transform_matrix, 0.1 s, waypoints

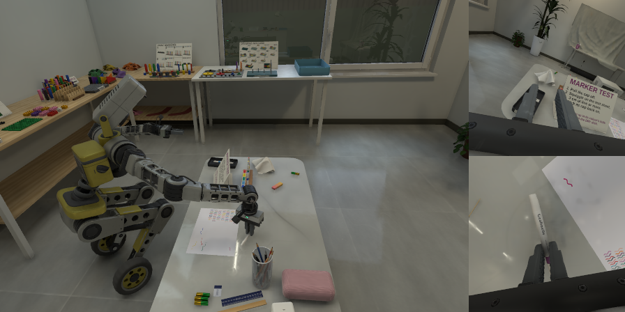R 317 -678 53, 2 1 -100, -31 95 1, 10. L 480 82 246, 74 -67 -12, -65 -75 15, 28. Base. Camera -295 -1297 919, 57 66 -49, 74 -67 -4
right matrix: -0.952 -0.306 0.016 0.317 -0.306 0.952 0.013 -0.678 -0.019 0.008 -1.000 0.053; gripper: 0.010
left matrix: 0.191 -0.649 0.736 0.480 0.031 -0.746 -0.665 0.082 0.981 0.150 -0.122 0.246; gripper: 0.028
base: 0.000 0.000 0.000

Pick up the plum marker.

right matrix: -0.925 -0.378 0.031 0.321 -0.377 0.925 0.044 -0.658 -0.045 0.029 -0.999 0.070; gripper: 0.000
left matrix: 0.201 -0.654 0.729 0.480 0.020 -0.742 -0.670 0.082 0.979 0.150 -0.136 0.246
base: 0.000 0.000 0.001
